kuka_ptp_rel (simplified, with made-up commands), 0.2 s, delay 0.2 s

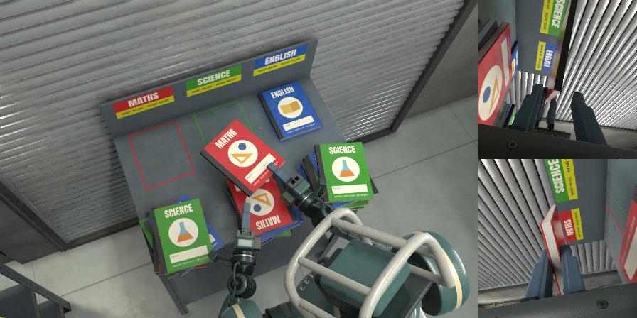R joints 6 22 -40 117 -42 -27 -30, 492 -42 1050, 92 39 6, 5 3 -100, 12. L joints -14 28 -34 131 -52 -21 -27, 402 74 1045, 90 -42 6, -6 1 100, 36. Torso joints 484. Base. Camera -15 287 2302, 41 -18 -90, -37 -93 2

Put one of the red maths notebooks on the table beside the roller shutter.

R: PTP_REL {A1 0.03, A2 -0.56, A3 -0.11, A4 0.12, A5 -0.05, A6 -0.99, A7 -0.31}
R: GRIP(0.0)
L: PTP_REL {A1 4.83, A2 -2.20, A3 -0.26, A4 -3.78, A5 3.03, A6 -1.18, A7 -1.52}
